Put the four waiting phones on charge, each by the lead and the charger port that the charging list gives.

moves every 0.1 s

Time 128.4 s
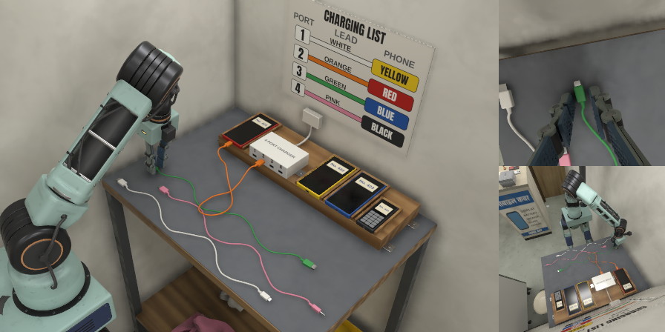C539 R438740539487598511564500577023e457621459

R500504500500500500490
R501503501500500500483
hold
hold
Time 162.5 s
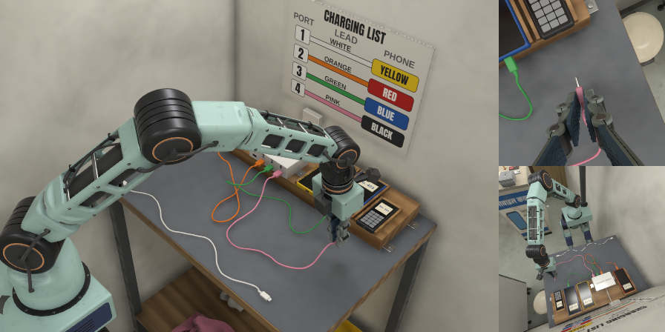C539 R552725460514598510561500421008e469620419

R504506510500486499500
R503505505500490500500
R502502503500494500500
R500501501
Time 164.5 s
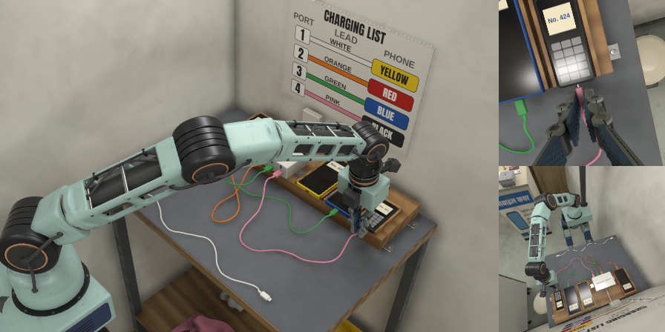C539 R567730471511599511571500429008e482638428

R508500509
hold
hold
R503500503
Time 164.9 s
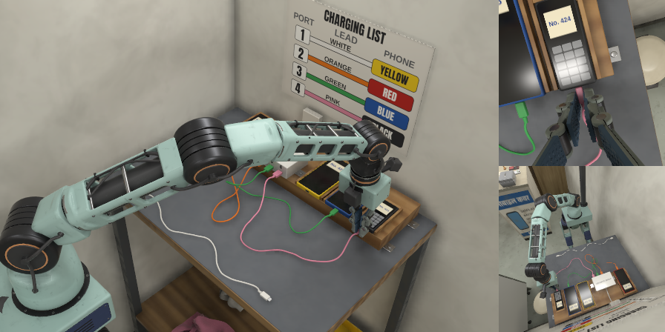C539 R567730471511599511571500429008e482639428

R500500501502500499510
R500500501501500499506
R500500501
hold
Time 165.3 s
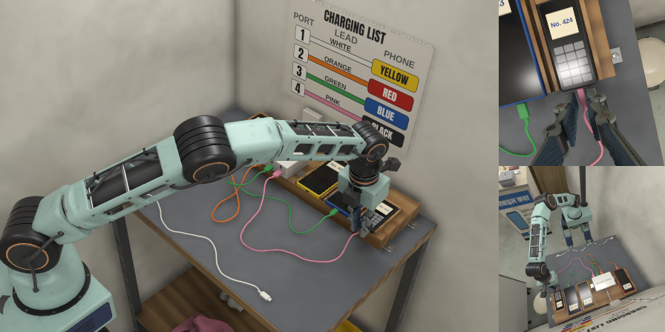C539 R567730472512599512571500429014e482638428

R500498499
R500491499
R497483499500499500500
R489479499500496500500e492486491
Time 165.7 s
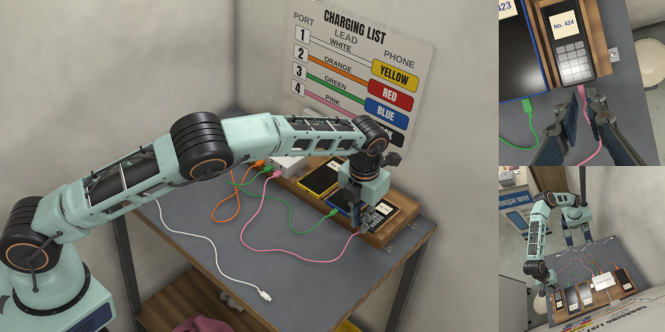C539 R567726471512598512571500430014e481636427

R479480501500493500526
R466482506500490500500
R454486512500487500500
R448490516500485501500
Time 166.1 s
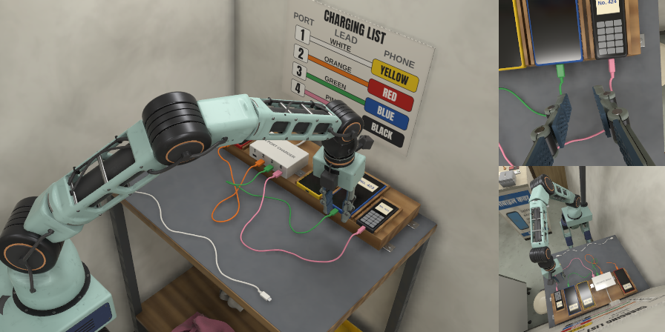C539 R550718475511598514583499444040e472623422

R449493517500486501500
R450496518500486501500
R449498519500485501500
R449499519500486501500
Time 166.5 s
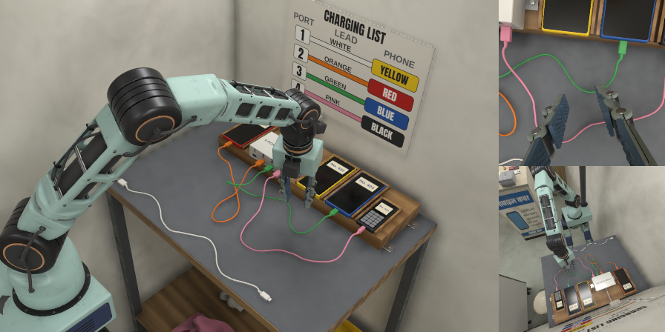C539 R530716482508598516592499461040e461613421

R450500519500486501500
R450501519500486501500e484488499
R450502519500486501500
R450502519500486501500
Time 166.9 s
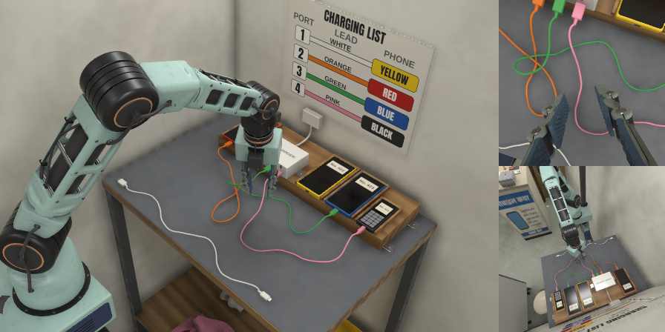C539 R505716492504598517599499484040e452606422

R449503520500485501500
R450504520500486501500
R450504519500486501500
R450504519500486501500
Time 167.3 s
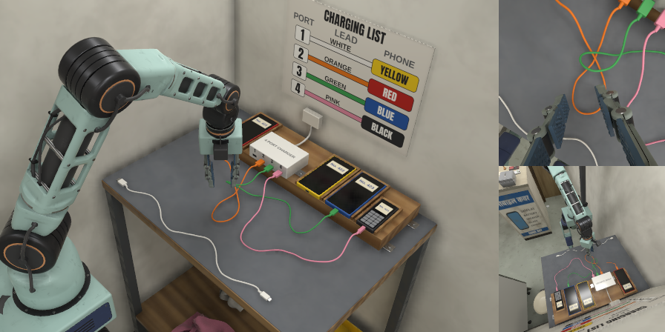C539 R483718501500598518600499506040e445602425

R450505519500486501500
R451505519500486500500
R450505519500486500500e495499508
R449505520500486501500
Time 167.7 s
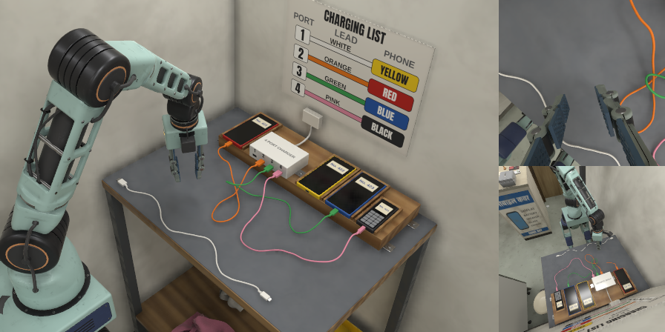C539 R460720509496599517596499527040e441601429

R449506519500486501500
R450506519500485501500
R449506519500485501500
R450507520500486501500
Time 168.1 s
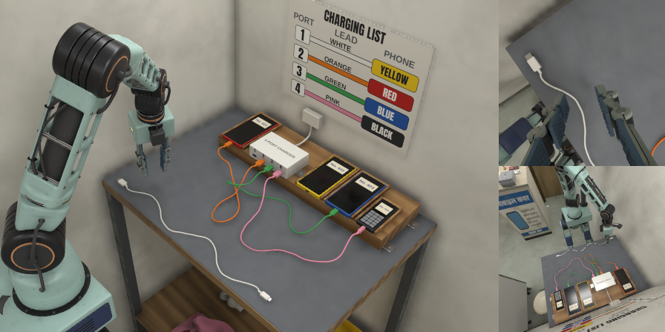C539 R438723518492599515588500548040e440601436

R451507519501486500500
R455506517501486500500
R462505514500486501500
R474504510500489501500
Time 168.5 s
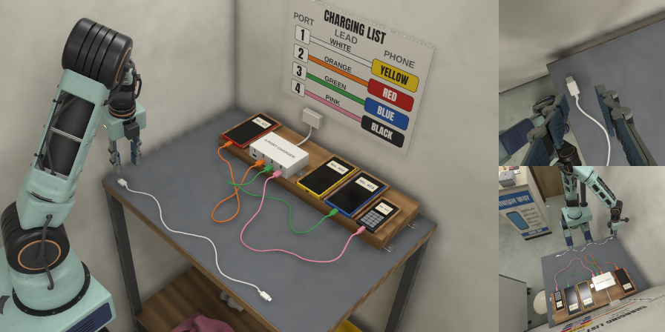C539 R420726525489599513576500565040e440604446

R482503507500492501500
R491501503
R497500501501498500500
hold
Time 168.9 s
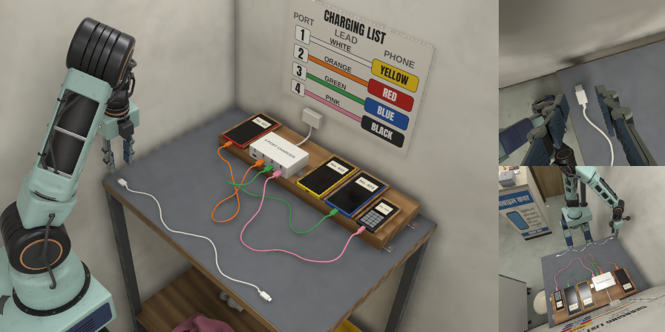C539 R417726526488599513572500569040e440605448

hold
R503510496500498501487
R505520491500497501500
R504523491500497500500
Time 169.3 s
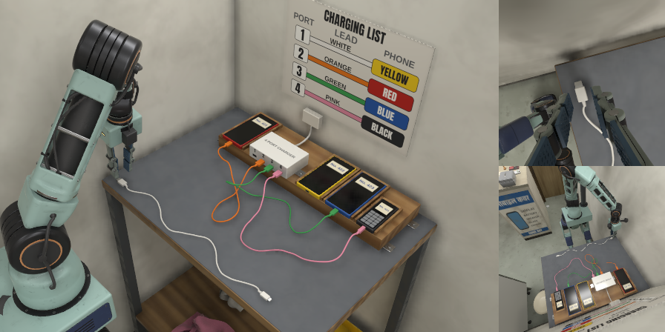C539 R418732524487598513570500572027e442606449

R502520495
R500517498
R501514500
R501511500
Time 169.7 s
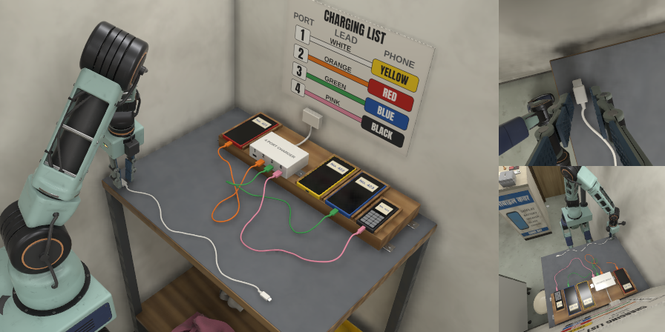C539 R418739523487598512569500572027e444609453

R500507500
R500503500
R500503500499500500490
R500503500499500500490
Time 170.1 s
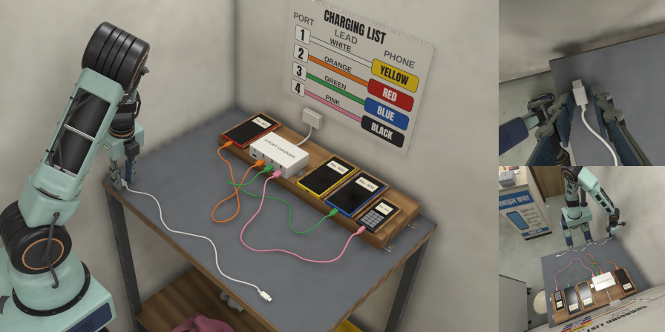C539 R418740523487598512569500572027e444610454

R500503500500500500490
R499502499500500500477
R499502499
hold
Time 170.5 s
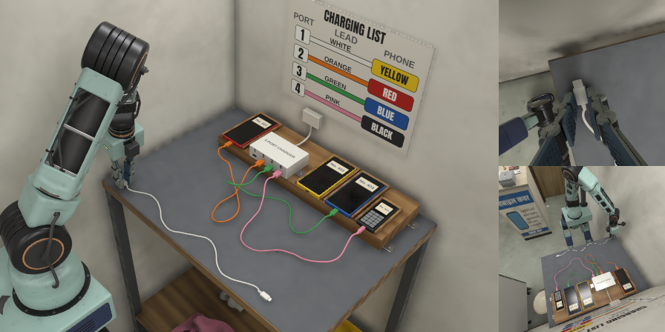C539 R418740523488599512569500572016e444610454

hold
hold
hold
hold
R500496499
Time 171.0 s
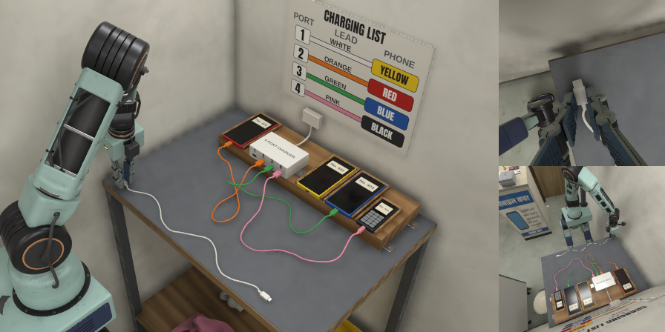C539 R418740523488598512569500572015e444610454

R500490499500501500500
R501483500500505500500
R503479501500509500500e494490486
R509475501500514500500e491489482
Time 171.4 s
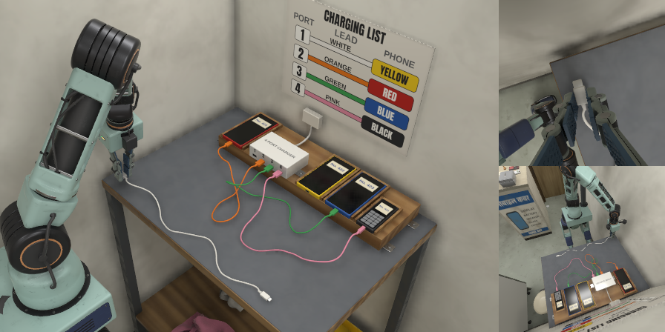C539 R419732523489598513576500565015e442606450

R516472501500517501500e488487480
R522474502500518501500e488489482
R527478503500518500500e490492486
R530482503500519500500
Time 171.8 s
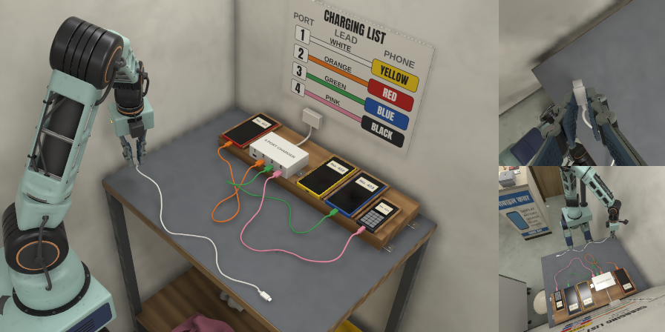C539 R430721524493598516591500541015e437601442

R532484502499519500500
R532488502499518500500
R533491503500518500500
R534494503500518499500
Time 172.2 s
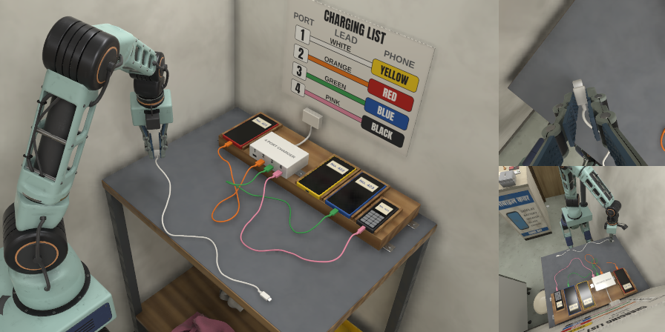C539 R444716525497598517599501514015e435600439

R535497502500519499500
R535501503500519500500
R536503503500518500500
R535504503500518499500
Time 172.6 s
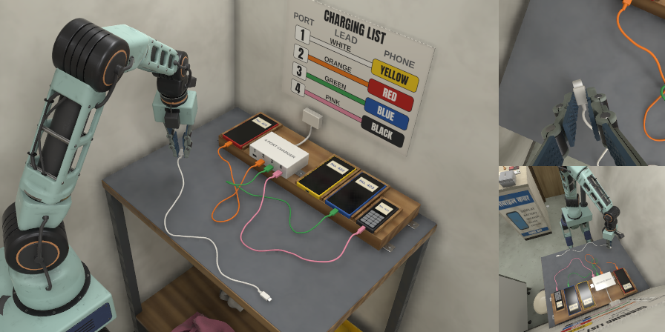C539 R460716526502599517599501485015e438602441

R534506502500519499500
R534507502500518499500
R535508503501518499500
R534509503501519499500
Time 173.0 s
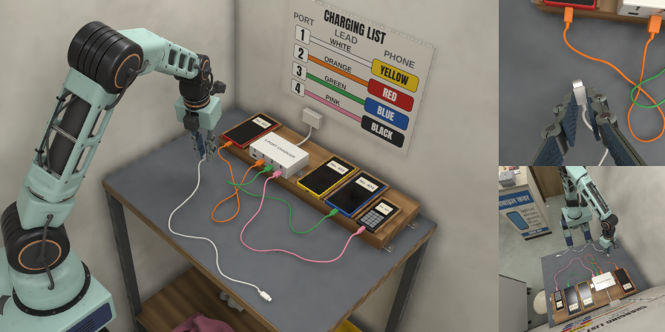C539 R475720527507599516591500458015e443605445

R533510502500518500500
R530510502500518500500
R525509502500518499500
R518506501500515499500
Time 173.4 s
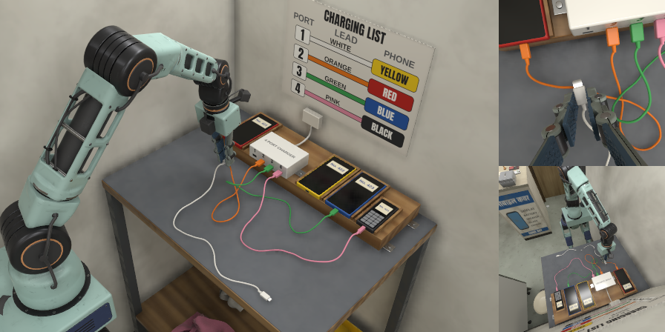C539 R487724528511599513576500435015e447609450

R511504501500511499500
R506502500500506499500
hold
hold
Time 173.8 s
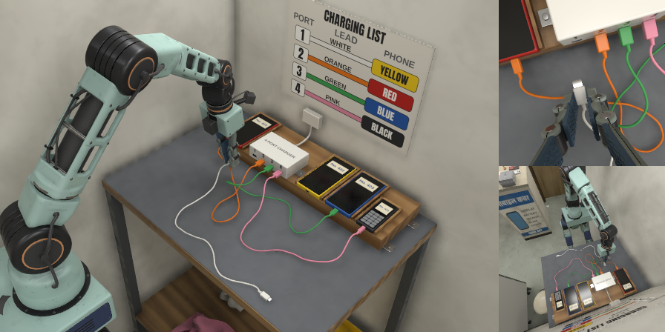C539 R490725528513598512571500429015e447610452

hold
R508504503
R517507507
R519507509
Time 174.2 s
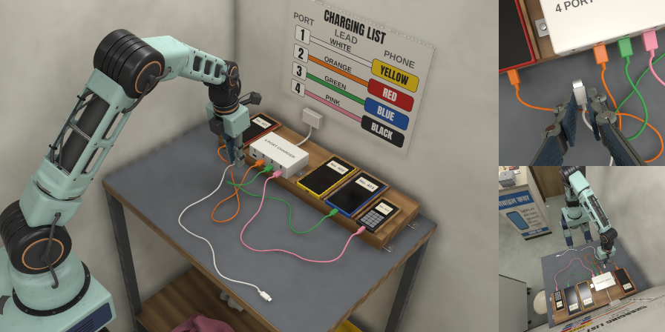C539 R494727530512599512571500429015e450613454

R516505509e514512505
R513503508
R511502507
R508500508
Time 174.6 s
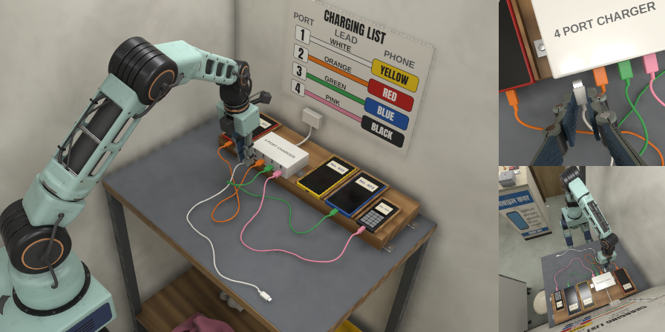C539 R500728533512599512571500429015e455617456

R506500507
R505500505
R505500505
R507500507
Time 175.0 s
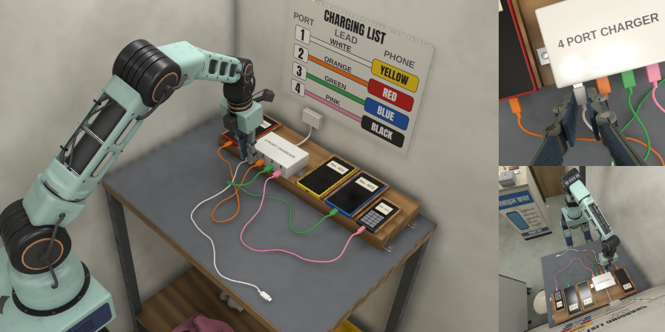C539 R502728535512599511571500429015e456619458

R510500510
R509501509
R507501506502500499500
hold
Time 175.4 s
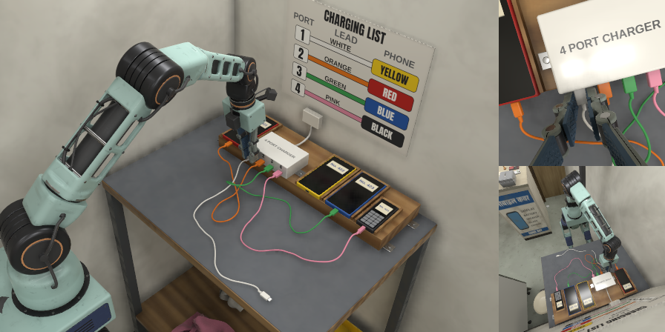C539 R503728536511599511571500429015e457621459

hold
R502501501
R498501498
hold
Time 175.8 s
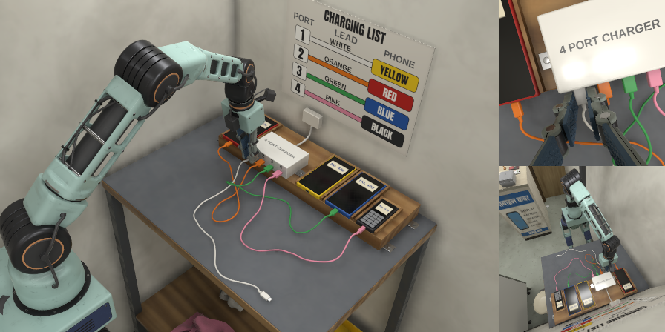C539 R503728536513598513571500429015e456620458

R498500498
hold
hold
R498500498499500501510
R498500498499500501506
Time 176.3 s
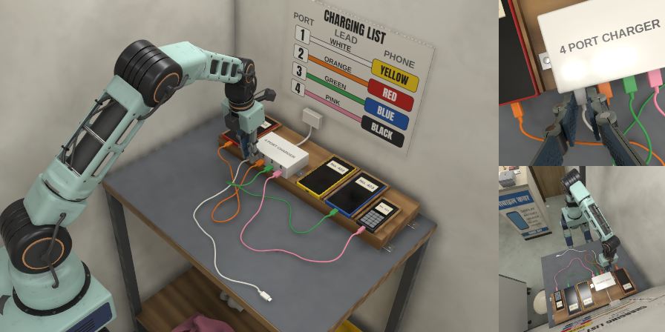C539 R502728536512598512571500429017e456620458

hold
hold
R500495499
R499487499
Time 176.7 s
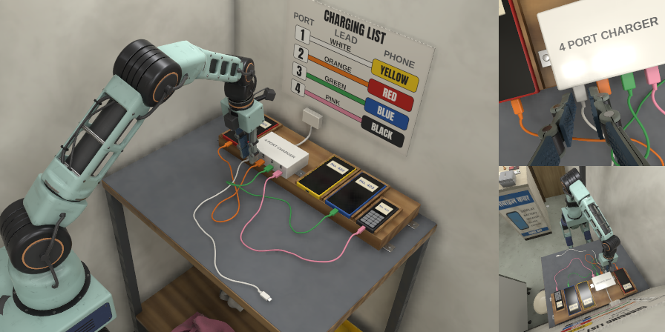C539 R502726535512599512571500429021e456619457

R498481495500503500500
R496480489500507500500
R497481479500511500519
R499482467500515500500
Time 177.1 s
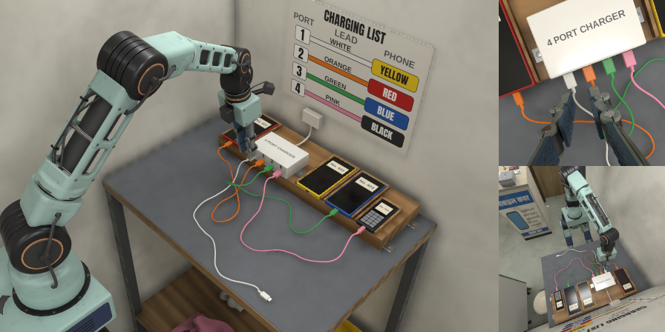C539 R501718530514598511563500423022e451613453

R501486459500518500500
R503491455500519500500
R504496454499518501500
R505498455499518501500
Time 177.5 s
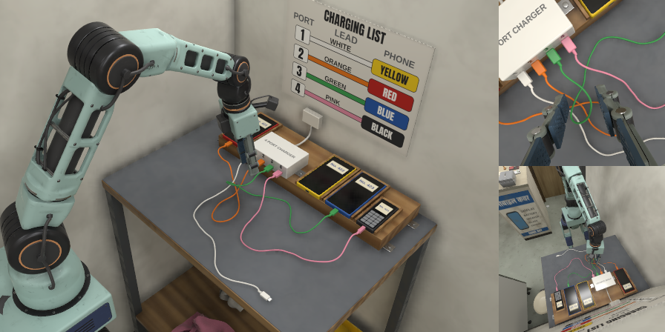C539 R502714509516598507537500407040e443605444

R505500455499519500500
R506502454500518500500
R505504456500518501500
R506505454499518501500
